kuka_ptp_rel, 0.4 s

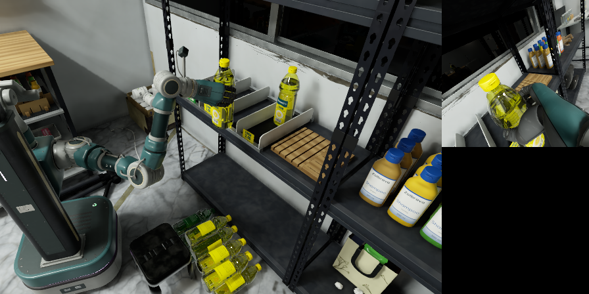R joints 83 135 -17 81 -121 92 -98, -54 -722 899, 68 -57 -46, -65 -76 -2, 61, tips 15 10 125, 20 85 126, 3 86 126, -13 82 122, -28 82 109. Torso joints 138. Base. Camera -889 -469 1360, 74 -22 -64, -27 -96 1

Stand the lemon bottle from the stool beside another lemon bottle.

PTP_REL {A1 -10.09, A2 -4.06, A3 1.16, A4 -23.55, A5 -1.48, A6 -13.98, A7 -8.13}
GRIP(45.5)
SET_thumb({thumb_x -1.1, thumb_y -0.1, thumb_z -0.9})
